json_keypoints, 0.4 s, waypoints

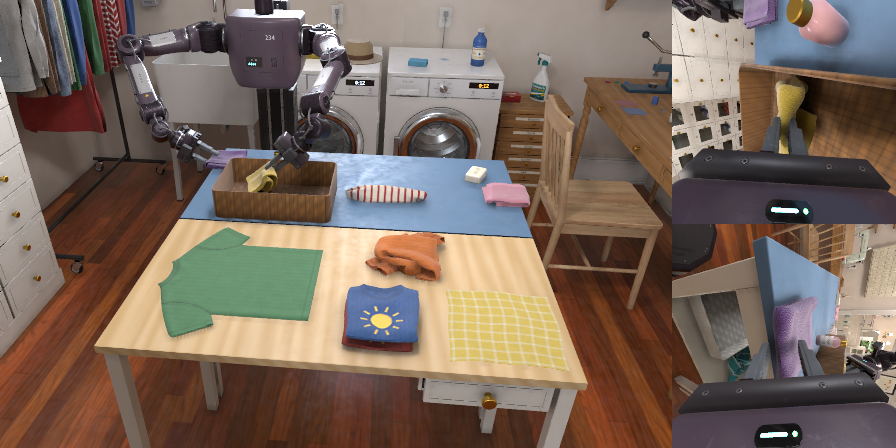R 448 -140 14, 0 88 -47, 0 47 88, 40. L 678 127 96, 0 -74 -68, 0 68 -74, 10. Base. Camera 2287 490 870, -85 -8 -51, -10 100 0
{"right": {"points": [447.7, -245.7, 70.4, 447.7, -153.6, -12.1, 447.9, -125.7, 40.6]}, "left": {"points": [678.6, 215.3, 177.1, 678.1, 137.0, 84.9, 678.2, 116.5, 107.2]}, "base": [0.0, 0.0, 0.000]}

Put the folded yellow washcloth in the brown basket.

{"right": {"points": [447.6, -245.4, 70.6, 447.7, -153.3, -12.0, 447.8, -125.4, 40.7]}, "left": {"points": [677.0, 255.4, 157.7, 676.5, 222.6, 41.5, 676.7, 196.9, 52.0]}}
